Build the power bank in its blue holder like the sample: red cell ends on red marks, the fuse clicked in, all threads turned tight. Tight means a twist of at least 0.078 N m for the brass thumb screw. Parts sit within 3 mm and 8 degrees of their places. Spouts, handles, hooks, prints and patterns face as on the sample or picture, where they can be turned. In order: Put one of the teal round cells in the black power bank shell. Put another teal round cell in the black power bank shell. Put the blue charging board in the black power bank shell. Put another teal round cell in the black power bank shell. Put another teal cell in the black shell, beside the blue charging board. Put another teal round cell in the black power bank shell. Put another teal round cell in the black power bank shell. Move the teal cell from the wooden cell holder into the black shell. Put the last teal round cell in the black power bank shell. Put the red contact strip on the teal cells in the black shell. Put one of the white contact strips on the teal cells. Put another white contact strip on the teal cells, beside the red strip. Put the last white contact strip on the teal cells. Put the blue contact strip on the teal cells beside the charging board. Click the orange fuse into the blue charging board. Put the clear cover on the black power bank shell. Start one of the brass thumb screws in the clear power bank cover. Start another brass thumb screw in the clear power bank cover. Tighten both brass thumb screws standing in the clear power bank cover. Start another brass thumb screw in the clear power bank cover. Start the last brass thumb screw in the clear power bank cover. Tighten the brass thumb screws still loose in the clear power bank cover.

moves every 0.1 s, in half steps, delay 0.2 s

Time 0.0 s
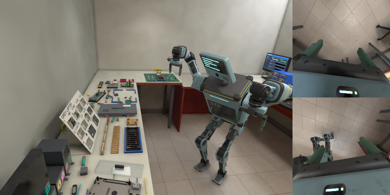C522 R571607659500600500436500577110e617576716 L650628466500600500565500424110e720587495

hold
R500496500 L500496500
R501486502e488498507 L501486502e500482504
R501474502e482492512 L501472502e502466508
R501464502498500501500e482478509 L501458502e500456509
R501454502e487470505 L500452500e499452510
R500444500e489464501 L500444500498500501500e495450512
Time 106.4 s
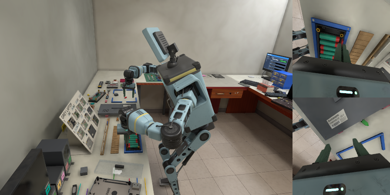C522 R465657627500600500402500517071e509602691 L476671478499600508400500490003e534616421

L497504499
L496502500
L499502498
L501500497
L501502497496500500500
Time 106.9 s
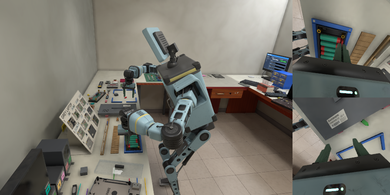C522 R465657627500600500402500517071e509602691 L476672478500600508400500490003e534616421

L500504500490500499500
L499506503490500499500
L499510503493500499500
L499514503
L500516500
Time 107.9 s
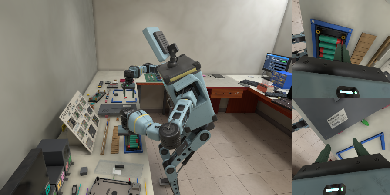C522 R466657627500600500402500517071e509602691 L477675478499600500400499490003e531618423

L500510500
L500500500502500499510
L500500500502500499508
hold
L500498500
L500496500
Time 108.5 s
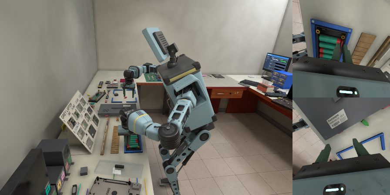C522 R465657627500600500402500517071e509602691 L476675478500600500400500490011e531618423

L500488500
L498476501
L490460499
L478450496500500500506
L442454490
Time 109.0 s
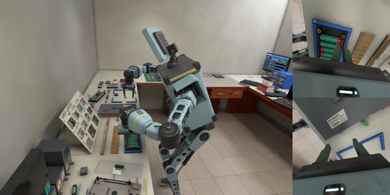C522 R465657627500600500402500517071e509602691 L476671478500600501400500490011e530616423

L409464483500500500511e443490529
L389482480e434492538
L386496477500500500506e430498547
L397512481e437502548
L416524484498500501500
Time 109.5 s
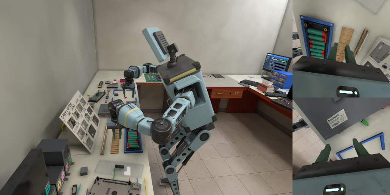C522 R465657627500600500402500517071e509602691 L455662474500600501400500490030e516614431

L446528488
L474526494
L492518498
hold
hold
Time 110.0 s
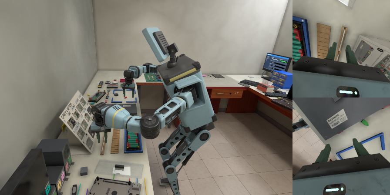C522 R465657627500600500402500517071e509602691 L439667471501600500400501490030e508616438

hold
hold
hold
L502500499
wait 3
L501508497500500500486
L501516497
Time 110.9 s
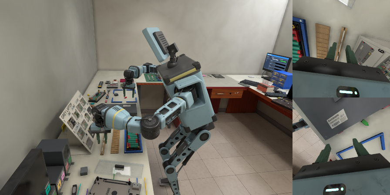C522 R465657627500600500402500517071e509602691 L439668471500600500400500490029e509616438

L501524497
L499528498
L498526501
L500518500
hold
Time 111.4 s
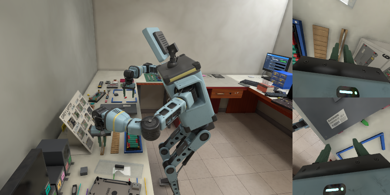C522 R465657627500600500402500517071e509602691 L439674471500600500401500490016e509618439

L500502500
hold
hold
L500500500500500500484
hold
hold
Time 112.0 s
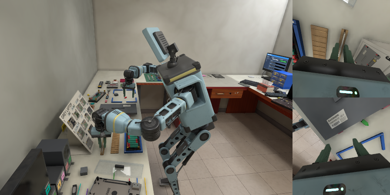C522 R465657627500600500402500517071e509602691 L439675471500600500400500490008e509619439

hold
L500498500
L500488500
L502474499
L511458503
L527450508
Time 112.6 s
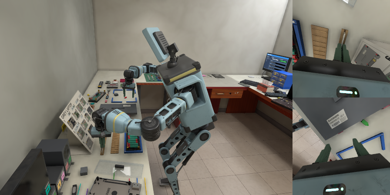C522 R465657627500600500402500517071e509602691 L439673471500600500400500490003e509618438

L561454517
L598466527e552486454
L619482531e560490452
L623494534e561496458
L626504536e562496462
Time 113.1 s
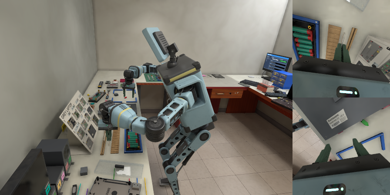C522 R465657627500600500402500517071e509602691 L459662476499600500401499490003e520614428

L624506536
L613516532
L594524527
L561528517
L529528507
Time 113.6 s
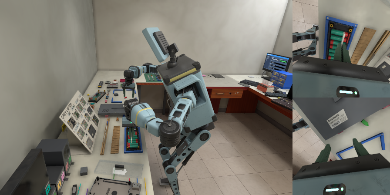C522 R465657627500600500402500517071e509602691 L488664483500600500400500490003e534614420

L508518502
hold
hold
hold
L503504501503500501500
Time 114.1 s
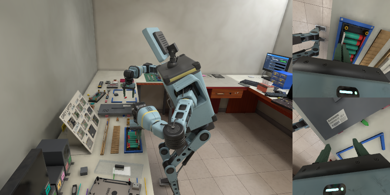C522 R465657627500600500402500517071e509602691 L494668485500600500400500490003e536615420

L505510502505500502500
L505514502505500502500
L502514499504500500500
L495510498
L490506499
L493506499
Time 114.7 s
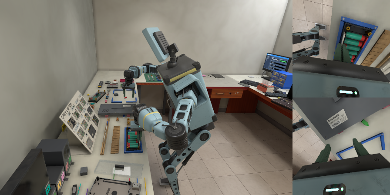C522 R465657627500600500402500517071e509602691 L494671485500600504401500490003e538615419

L497506499
L502504499
L504502500
L502500499
L498500496
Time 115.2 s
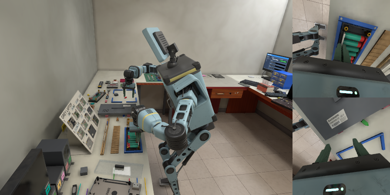C522 R465657627500600500402500517071e509602691 L493672485500600504401500490003e538616419

L498502496497500499500
L500504500496500500500
L501508502496500500500
L499510503497500499500
L501514502
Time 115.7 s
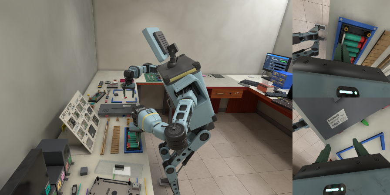C522 R465657627500600500402500517071e509602691 L493673485500600502400500490003e537616420

L501516502
L500518500500500500500
L500518500
L500520500
hold
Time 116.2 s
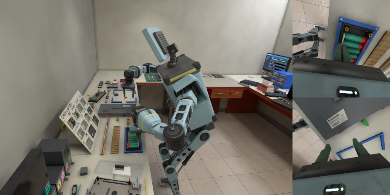C522 R466657627500600500402500517071e509602691 L493674485500600501400500490003e536617420

hold
L500510500
L501502502502500499510
L501500502500500500508
hold
L500498500
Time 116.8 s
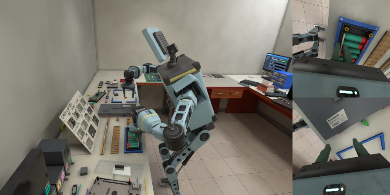C522 R465657627500600500402500517071e509602691 L493675485500600501400500490011e536618421

L500496500
L499488498
L497474499
L486458503
L465448507502500499505
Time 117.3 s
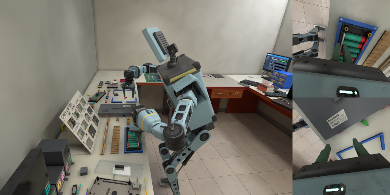C522 R465657627500600500402500517071e509602691 L493672485500600501400500490011e536617420

L431456515
L395468520500500500509e418502542
L379482524e410504553
L375492524498500501505e412504561
L375502524e418502567
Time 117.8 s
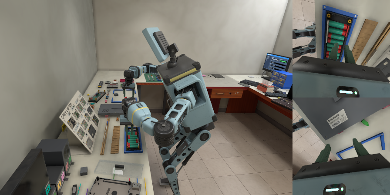C522 R465657627500600500402500517071e509602691 L472662489500600501400500490021e519616429

L374506523498502501505
L386514520
L405522517
L438528511
L471528504
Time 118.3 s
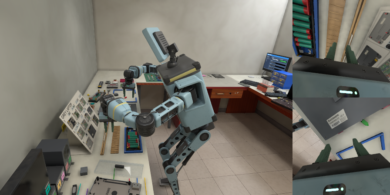C522 R465657627500600500402500517071e509602691 L441664496501600500400501491031e500616448

L489518501
hold
hold
L501502497
hold
hold
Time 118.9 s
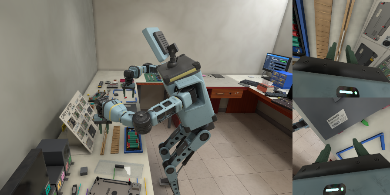C522 R465657627500600500402500517071e509602691 L437668497500600500400500491031e498618451

L500508500500498500486
L501516497
L501526497
L499528498
L500524500
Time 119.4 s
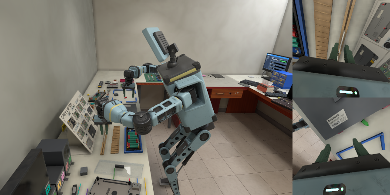C522 R465657627500600500402500517071e509602691 L437670496500600500400500490017e499619451

L500518500
hold
hold
hold
hold
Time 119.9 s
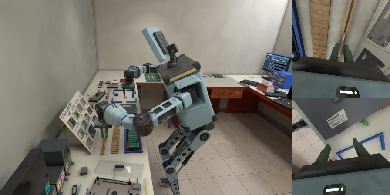C522 R465657627500600500402500517071e509602691 L437675496500600500400500490017e499621451

L500500500500500500484
hold
hold
hold
L500498500
L500488500
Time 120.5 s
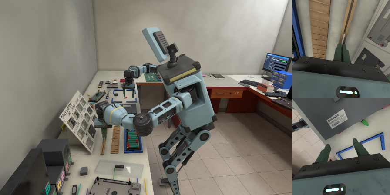C522 R465657627500600500402500517071e509602691 L437675496500600500400500490003e499621451

L500476500
L507460501
L522450499
L555452497
L588464496e540490444
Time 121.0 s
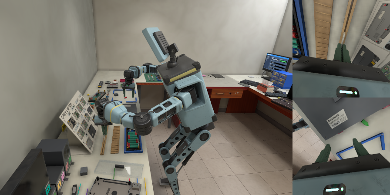C522 R465657627500600500402500517071e509602691 L440665496500600500400500490003e500618449

L614482496e554496437
L621498496
L609514496
L591524496
L558528498
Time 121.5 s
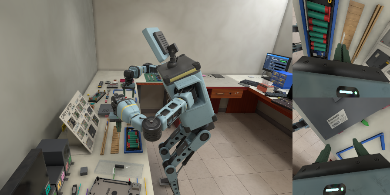C522 R465657627500600500402500517071e509602691 L469663494500600500400500490003e514618434

L525528500
L507518501
L502506499
hold
hold
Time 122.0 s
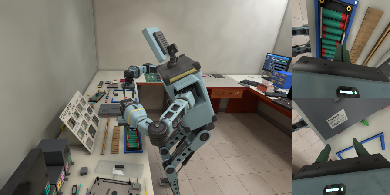C522 R465657627500600500402500517071e509602691 L475668494500600500400500490003e519620431

L497508499503500501500
L496514497505500502500
L496514497505500502500
L499512498505500502500
L505510502
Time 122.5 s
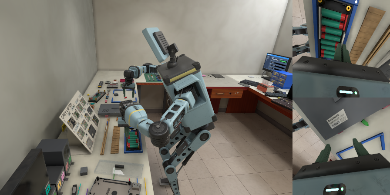C522 R465657627500600500402500517071e509602691 L474670493500600503400500490003e520621430

L510508501
L508506502
L503506501
L499504498
L496502497
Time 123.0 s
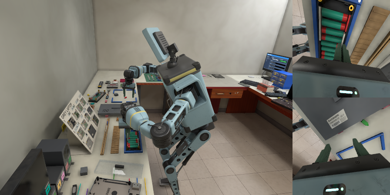C522 R465657627500600500402500517071e509602691 L475672494499600505400500490003e522622429

L499502498
L501500497
L502502499497500499500
L502504499495500498500
L500508500495500498500
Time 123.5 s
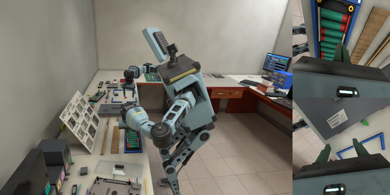C522 R465657627500600500402500517071e509602691 L475673493499600504400500490003e522622430

L498510501496500500500
L498516501
L500520500
L500524500
L500526500
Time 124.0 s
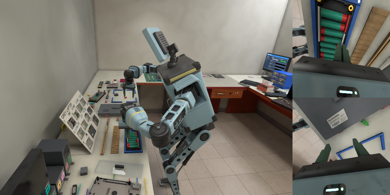C522 R465657627500600500402500517071e509602691 L475674494499600501400499490003e521622431

hold
L500520500
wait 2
L500510500
L502502499502500499510
L502500499502500499507
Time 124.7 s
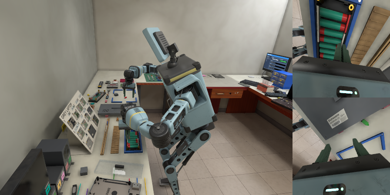C522 R466657627500600500402500517071e509602691 L475675494499600500400499490003e520623431

hold
hold
L498498501
L498488501
L498476501
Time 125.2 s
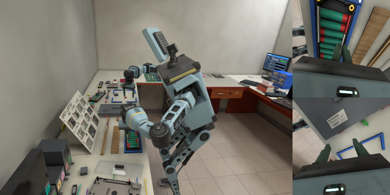C522 R465657627500600500402500517071e509602691 L475675493500600501400500490009e521623431

L494462506
L481454515500500500506e473480512
L454456532
L426464549499500498511
L411478562
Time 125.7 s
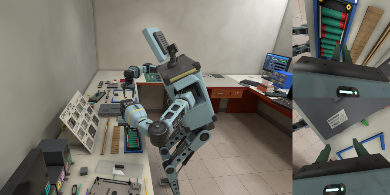C522 R465657627500600500402500517071e509602691 L472666496499600501400500490015e514619434

L402490566498500501506
L402500566
L404506563498500501504
L414516555
L430524547
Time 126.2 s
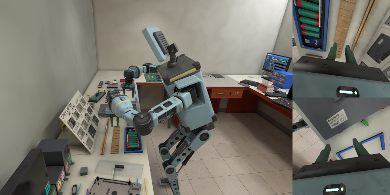C522 R465657627500600500402500517071e509602691 L447662513501600500400501490030e495618458

L456526528
L480524513
L494516501
hold
hold
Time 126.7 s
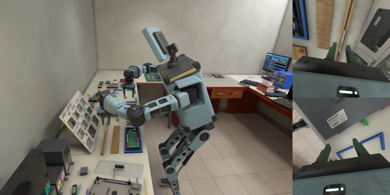C522 R465657627500600500402500517071e509602691 L434668522501600500400501490030e490618469

hold
L500508500501500502486
L499516498
L499524498
L499528498
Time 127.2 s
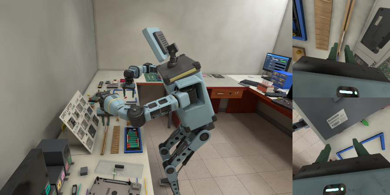C522 R465657627500600500402500517071e509602691 L434670522499600500400499490016e490619469

L500526500
L500518500
L500508500
hold
L500500500
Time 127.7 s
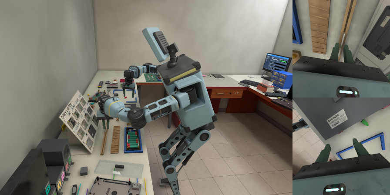C522 R465657627500600500402500517071e509602691 L434675522499600500400499490016e491622469

hold
L500500500500500500484
hold
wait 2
L500498500
L500488500e496488497
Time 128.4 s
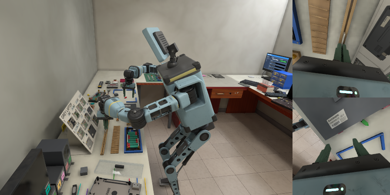C522 R465657627500600500402500517071e509602691 L434675522499600500400499490003e491622469

L502474499e494482494
L513456495
L532448492
L568452484
L605468475
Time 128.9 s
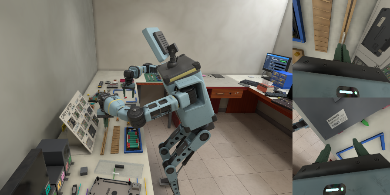C522 R465657627500600500402500517071e509602691 L437666521499600500400499490003e491618465

L623484468e549508419
L630496467e551490418
L631504468e554488423
L629506469e559498432
L618514471e558508444
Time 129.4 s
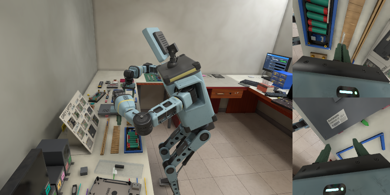C522 R465657627500600500402500517071e509602691 L466662513498600500400498490003e504618444

L602524475e553510455
L566530483
L532528492
L511518499
hold
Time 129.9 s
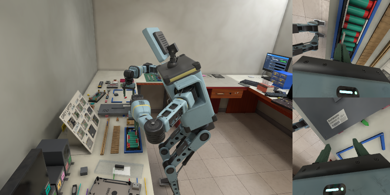C522 R465657627500600500402500517071e509602691 L491667506500600500400500490003e516620433

L500502500
hold
hold
L503506501503500501500
L505512502504500500500
L504514500504500500500
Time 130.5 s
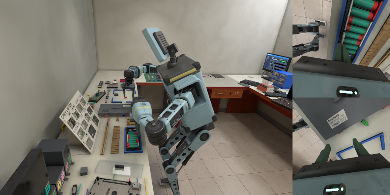C522 R465657627500600500402500517071e509602691 L492669506500600501400500490003e516621433

L500512500505500502500
L493510499
L490508499
L493506499
L497506499
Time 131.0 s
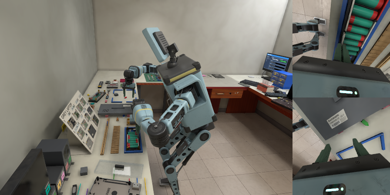C522 R465657627500600500402500517071e509602691 L491672506499600504400500490003e519622432

L502504499
L504504500
L501502497
L498502496
L498504496497500499500
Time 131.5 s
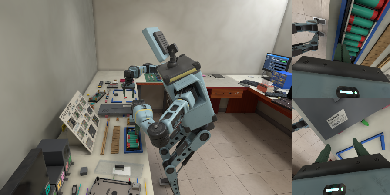C522 R465657627500600500402500517071e509602691 L491672506499600504400499490003e519622432

L499506498495500498500
L500508500493498499500
L500514500
L500520500
L500526500496500497500
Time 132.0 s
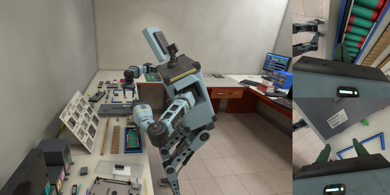C522 R465657627500600500402500517071e509602691 L491672506499600502401499490003e518622432

L500530500
L499532503
L499530503
hold
hold
